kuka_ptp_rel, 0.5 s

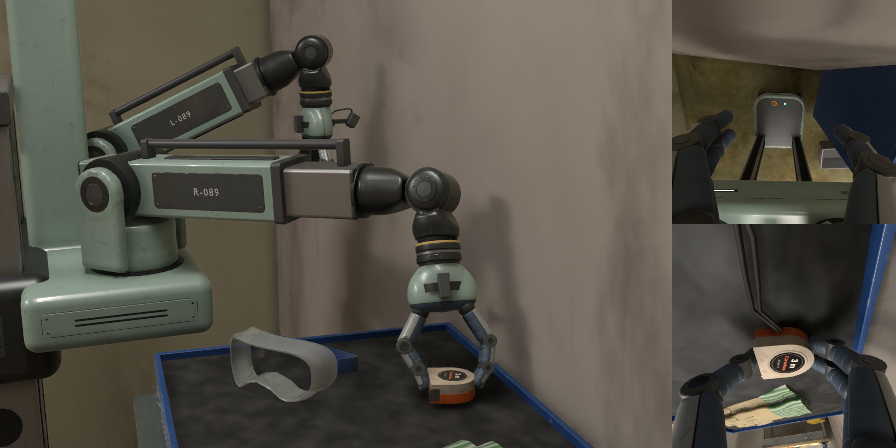R joints 45 93 88 -18 -80 -25, 392 -622 28, -6 -38 -92, 95 -32 6, 49, tips 0 -33 145, 12 33 146, -12 34 147. L joints -28 115 22 0 -114 117, 407 -21 173, 2 -1 -100, -1 -100 1, 111, tips 0 65 146, 12 -63 147, -12 -63 147. Torso joints 678. Camera -87 -1617 497, 30 92 -23, 95 -32 -1

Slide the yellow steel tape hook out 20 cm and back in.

R: PTP_REL {A1 2.42, A2 4.70, A3 0.6, A4 5.26, A5 -4.56, A6 12.87}
R: GRIP(34.5)
L: PTP_REL {A1 -5.76, A2 3.44, A3 -13.2, A4 1.03, A5 9.57, A6 -3.31}
L: GRIP(80.7)
L: SET_thumb({thumb_x 0.0, thumb_y -9.5, thumb_z 0.4})
L: SET_index({index_x 0.0, index_y 17.9, index_z -1.9})
L: SET_middle({middle_x 0.0, middle_y 17.9, middle_z -1.9})
